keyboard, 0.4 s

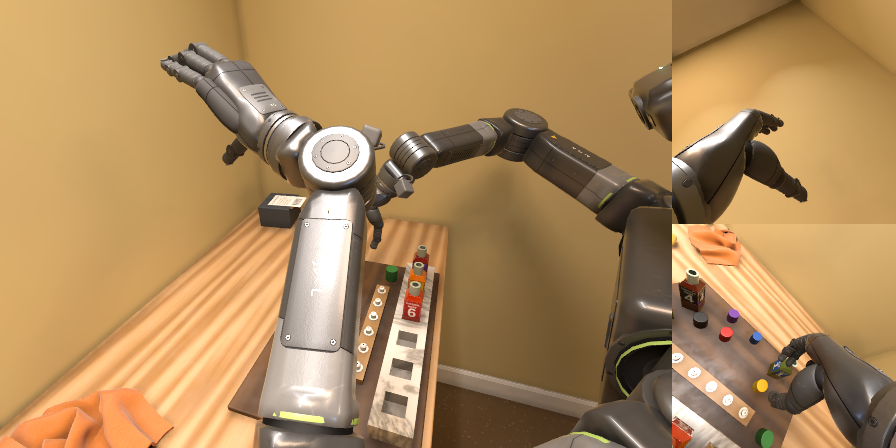R 41 407 629, 2 100 0, -99 2 13, 49, tips 15 15 124, 24 78 126, 6 79 125, -10 41 66, -22 39 60. L -161 87 449, -74 34 58, 27 94 -21, 96, tips 15 12 123, 21 -106 124, 4 -106 125, -13 -107 122, -28 -104 102. Camera 574, -1 49 87, 100 2 0

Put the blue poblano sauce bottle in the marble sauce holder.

R> a50 f24 w44 q5
